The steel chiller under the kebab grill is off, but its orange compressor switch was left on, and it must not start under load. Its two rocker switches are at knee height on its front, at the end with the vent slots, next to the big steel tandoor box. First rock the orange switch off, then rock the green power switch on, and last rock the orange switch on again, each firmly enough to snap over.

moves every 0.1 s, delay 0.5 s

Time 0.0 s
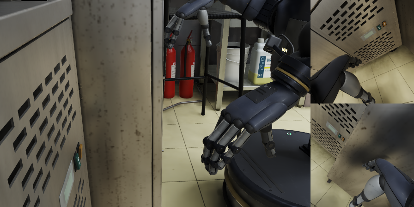C523 R525541460500600500402500479096t515488623i521606624m504606625r487607622l472604602e534492545 L537568357500600500598500521096t515512623i521394624m504394625r487393622l472396602e609581355

hold
Lt507496501i500497499m500499500
Lt537474501i501491496m500491499r500496499
Lt558443487i503475486m500478495r499487495l497496497
Lt550418467i505470479m500461483r497472485l494491493
Lt510412453i505472478m500465479r496469480l490484486
Lt485439464i503484485r496479484l491484485
Lt480469481i501495495m501491491l494492492
Lt489490495i500499499m501499499r499498498
Lt495503506i501510509m500523516r501512510l499501500
Lt491511513i502515513m500581519r504560521l502526513
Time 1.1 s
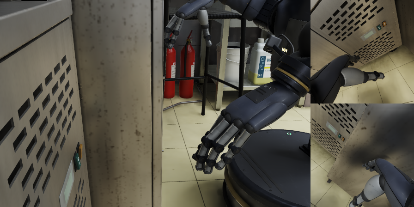C523 R525541460500600500402500479096t515488623i521606624m504606625r487607622l472604602e534492545 L537568357500600500598500521074t574460612i524373613m504370620r486379616l470393601e609581355

Lt483517516i502527518m501606480r507598492l511566504
Lt475517511m501581443r506586450l516577471
Lt478509505r505543440l511550452
Lt486505501i500506503l507515462
Lt494506497m500499493l503500486
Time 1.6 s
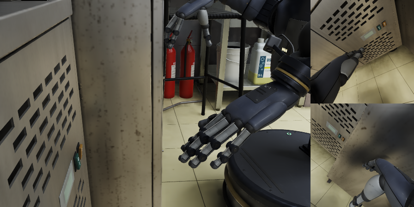C523 R525541460500600500402500479096t515488623i521606624m504606625r487607622l472604602e534492545 L537568357500600500598500521028t559400578i527361602m505354608r483360603l461383592e609581355

Lt502508498r500500496l501499495
L496503505499500503500t500503499l501500498e507501499
L490510513498500508500t500503500l500500498e515506501
L481517523496499513500t499502500l500500498e516516510
L473523531495499517500e513527523
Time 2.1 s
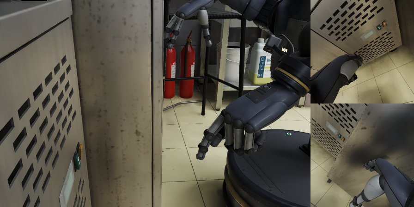C523 R525541460500600500402500479096t515488623i521606624m504606625r487607622l472604602e534492545 L537568357500600500598500521000t531413597i529388620m505460567r490463562l477463561e609581355

L468525534496501519500
L467525532497502519500
L466524527497503518500
L464523522498504517500
L463522518499505516500
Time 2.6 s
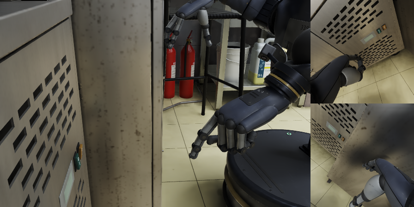C523 R525541460500600500402500479096t515488623i521606624m504606625r487607622l472604602e534492545 L532571362490599497597511522000t533421594i529390622m505459564r490463558l478463556e614584357

L463521516499505516500
L462521515499506516500
L461522515499506516500
L461522516499506516500
L460523518499506516500
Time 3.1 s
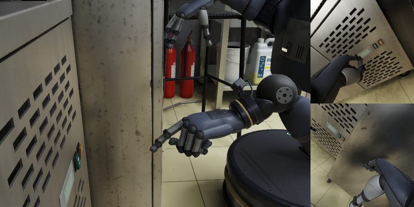C523 R525541460500600500402500479096t515488623i521606624m504606625r487607622l472604602e534492545 L513584377458591492589542516000t532422594i529390622m505459564r490463558l478463555e618598373

L462522519499505517500
L465521518499504518500
L473517514499503516500
L481513509499503512500
L489507505499502508500
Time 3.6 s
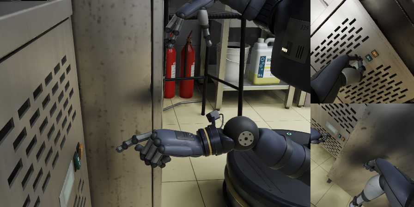C523 R525541460500600500402500479096t515488623i521606624m504606625r487607622l472604602e534492545 L492594386434575496575566506000t532422594i529390622m505459564r490463558l478463555e616604383

L495502502
hold
hold
L499500499
L493498498
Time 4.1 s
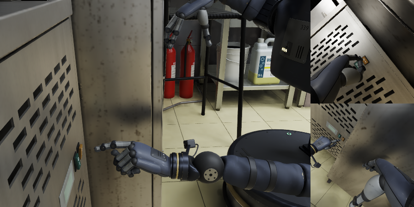C523 R525541460500600500402500479096t515488623i521606624m504606625r487607622l472604602e534492545 L475603395416554501554584500000t532422594i529390622m505459564r490463558l478463555e608604391

L487496498
L486496498
L487498499
L486499499
L486500499
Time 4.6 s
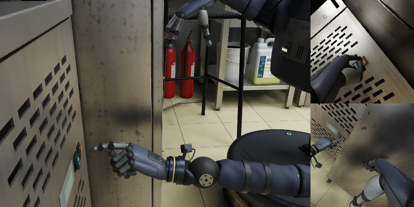C523 R525541460500600500402500479096t515488623i521606624m504606625r487607622l472604602e534492545 L474604395414552501552586499000t532422594i529390622m505459564r490463558l478463555e607604391

L489502499
L490504499
L490504500i499495498
Li499494498
L492503500i499493497
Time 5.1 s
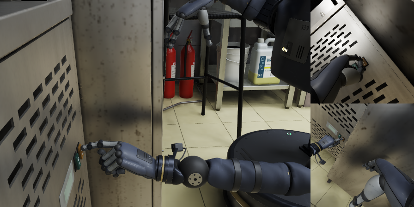C523 R526541460500600500402500479096t515488623i521606624m504606625r487607622l472604602e534492545 L467602394413550502550587499000t532422594i529393622m505459564r490463558l478463555e600602390

L500503501
L509504500
L515505494
L516507486i501500501
L511511480i501502501
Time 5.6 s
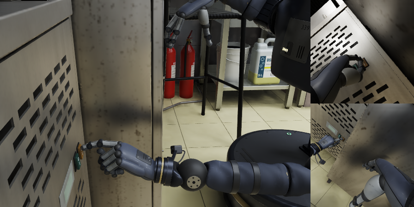C523 R526541460500600500402500479096t515488623i521606624m504606625r487607622l472604602e534492545 L467602394412547502547588498000t532422594i528394623m505459564r490463558l478463555e599601390

L504511478
L498509483
L492505489
L489502495
L488501499
